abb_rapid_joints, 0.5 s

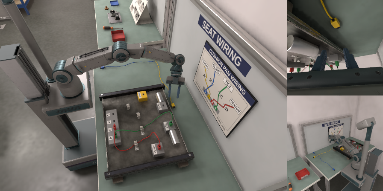R joints 10 66 0 45 -44 85 -64, 687 -272 101, -29 -65 -70, 90 -44 3, 41. Torso joints 522. Base. Camera 324 -874 918, 17 62 -77, 96 -27 0
MoveAbsJ [10.3,65.7,-0.2,44.6,-44.0,85.1,-63.6], vmax, fine, tool0;
g_MoveTo 41.0;
Set_torso [522.3];
Set_base [0.0,0.0,0.0];

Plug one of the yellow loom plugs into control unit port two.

MoveAbsJ [7.9,75.5,-1.7,33.4,-45.8,89.1,-65.8], vmax, fine, tool0;
